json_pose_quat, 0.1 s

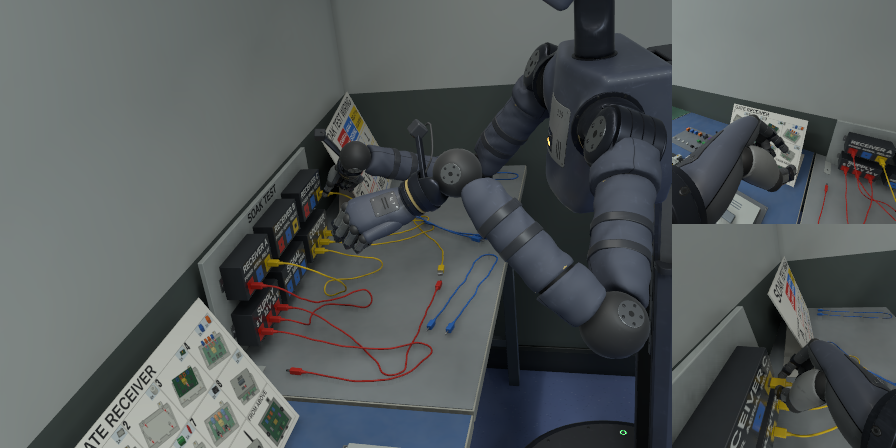R 605 -413 179, 62 -25 -74, -41 -91 -2, 1, tips 13 35 123, 16 58 126, 7 45 62, -10 43 56, -22 42 51. L 530 276 385, 41 -52 -75, -89 -40 -21, 11, tips 15 -29 124, 15 -65 126, 6 -44 74, -10 -40 66, -21 -39 60. Base. Camera 473 1423 953, 6 -90 -43, -99 0 -15
{"right": {"position": [0.605, -0.413, 0.179], "rotation": [0.063, 0.912, -0.198, 0.353], "gripper": 0.001, "thumb": [0.013, 0.035, 0.123], "index": [0.016, 0.058, 0.126], "middle": [0.007, 0.045, 0.062], "ring": [-0.010, 0.043, 0.056], "little": [-0.022, 0.042, 0.051]}, "left": {"position": [0.530, 0.276, 0.385], "rotation": [0.102, 0.763, -0.539, 0.342], "gripper": 0.011, "thumb": [0.015, -0.029, 0.124], "index": [0.015, -0.065, 0.126], "middle": [0.006, -0.044, 0.074], "ring": [-0.010, -0.040, 0.066], "little": [-0.021, -0.039, 0.060]}, "base": [0.000, 0.000, 0.000]}

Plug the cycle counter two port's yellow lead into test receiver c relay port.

{"right": {"position": [0.613, -0.414, 0.175], "rotation": [0.071, 0.908, -0.215, 0.351], "gripper": 0.000, "thumb": [0.022, 0.063, 0.111], "index": [0.022, 0.027, 0.110], "middle": [0.007, 0.045, 0.063], "little": [-0.021, 0.042, 0.052]}, "left": {"position": [0.534, 0.275, 0.384], "rotation": [0.102, 0.763, -0.539, 0.341], "gripper": 0.010, "thumb": [0.015, -0.028, 0.124], "middle": [0.006, -0.043, 0.074]}}
